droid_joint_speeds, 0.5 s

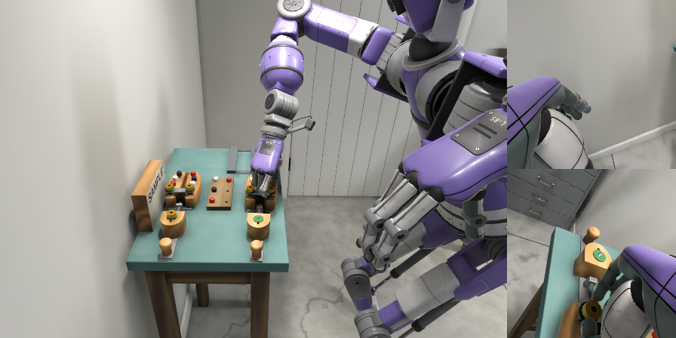R joints 141 34 -138 126 -132 20 -130, 404 -30 53, 0 0 -100, 40 92 -1, 13, tips 18 27 106, 17 67 107, 7 43 74, -10 40 66. L joints 130 120 -55 129 101 -92 21, 269 441 332, 0 0 -100, -98 -18 0, 96, tips 15 12 123, 21 -106 124, 4 -106 125, -13 -107 122. Torso joints 372. Base. Camera 438 709 573, 1 -85 -52, -100 -1 0

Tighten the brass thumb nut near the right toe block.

[-0.24, 0.17, 0.26, 0.05, -0.06, 0.29, 0.01, 0.94, 0.000, 0.009, -0.004, 0.001, -0.013, -0.004, 0.000, 0.000, 0.000, 0.000, 0.000, 0.000, 0.00, 0.01, -0.01, 0.01, -0.01, 0.01, 0.00, 0.00, 0.000, 0.000, 0.000, 0.000, 0.000, 0.000, 0.000, 0.000, 0.000, 0.000, 0.000, 0.000, 0.004, 0.000, 0.000, 0.000]
